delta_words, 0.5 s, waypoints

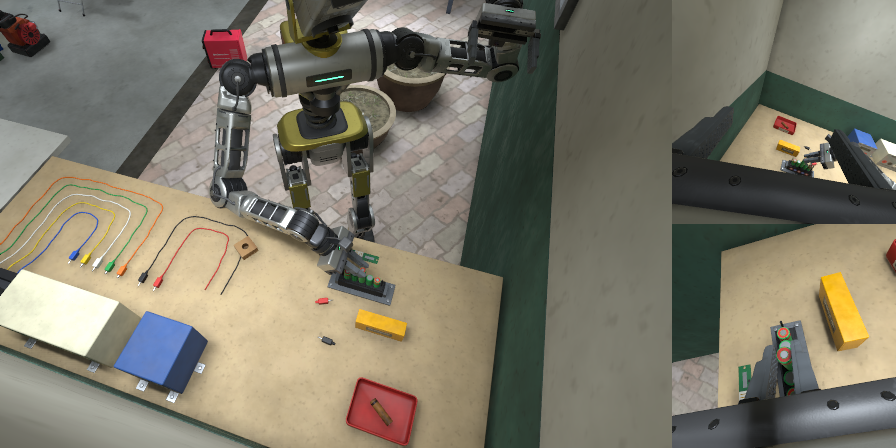R 48 936 436, 68 70 -21, -31 1 -95, 17. L 327 517 701, -18 22 -96, -98 -9 16, 110. Base. Camera 1053, -2 85 52, 100 2 0

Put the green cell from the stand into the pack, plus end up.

R down 10 away 1 tipaway 0 close 17 L right 0 B500500500
